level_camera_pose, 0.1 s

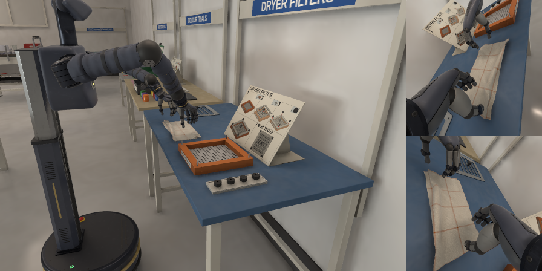R -88 453 1368, 3 100 4, 42 -5 91, 50, tips 15 14 124, 21 79 126, 4 79 125, -13 80 121, -27 82 110. L -216 452 1554, 5 100 -2, -89 6 44, 50, tips 15 -14 124, 21 -79 125, 4 -79 125, -12 -80 122, -28 -81 109. Base. Camera 1388, 0 36 93, 100 0 0
R478613592503600504542495591050t500500500i500500500m500500500r500500500l500500500 L446613639505600498411506544050t500500500i500500500m500500500r500500500l500500500 B500500500

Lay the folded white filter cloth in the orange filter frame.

R480613593503600504537496593051i500500499r500500501l499499500 L446613638504600498413505550050m500499500l500501501
